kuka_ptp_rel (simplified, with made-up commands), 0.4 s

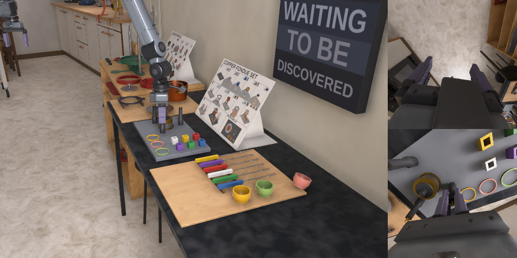R joints -7 71 -84 49 1 22 -36, 15 -721 83, 0 0 -100, -82 -57 0, 15. L joints -38 -7 14 133 35 -96 -20, 181 350 261, 0 0 -100, 50 -87 0, 94. Torso joints 649. Base. Camera -1086 -1457 633, 80 43 -41, 47 -88 1

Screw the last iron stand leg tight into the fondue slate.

R: PTP_REL {A1 -5.24, A2 -0.34, A3 9.67, A4 -0.06, A5 -4.15, A6 0.19, A7 45.52}
R: GRIP(8.2)
L: PTP_REL {A1 -0.06, A2 0.14, A3 -0.04, A4 0.17, A5 -0.03, A6 -0.17, A7 0.16}
SET_torso({t1 -1.0})
